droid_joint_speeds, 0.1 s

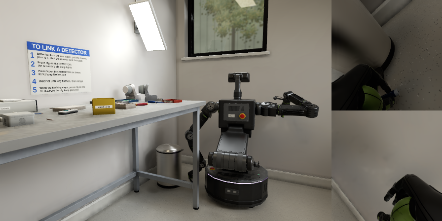R joints 113 95 -90 127 88 -76 24, 368 -368 674, 0 0 -100, 99 16 0, 13, tips 15 27 124, 15 67 125, 6 43 75, -10 40 67, -22 39 59. L joints -15 38 -63 68 -15 -62 164, 58 400 52, -1 0 -100, -10 -100 0, 1, tips 15 -36 124, 16 -59 125, 7 -45 63, -10 -42 57, -22 -41 51. Torso joints 11. Base. Camera -2003 -194 988, 92 38 -12, 38 -92 -1

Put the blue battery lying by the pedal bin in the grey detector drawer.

[0.00, 0.00, 0.00, 0.00, 0.00, 0.00, 0.00, 0.86, 0.000, 0.000, 0.000, 0.000, 0.000, 0.000, 0.000, 0.000, 0.000, 0.000, 0.000, 0.000, 0.000, 0.000, 0.000, 0.00, 0.00, 0.00, 0.00, 0.00, 0.00, 0.00, 1.00, 0.000, 0.000, 0.000, 0.000, 0.000, 0.000, 0.000, 0.000, 0.000, -0.009, -0.007, -0.008, 0.000, 0.000, 0.000, 0.000, 0.000, 0.000, 0.00]
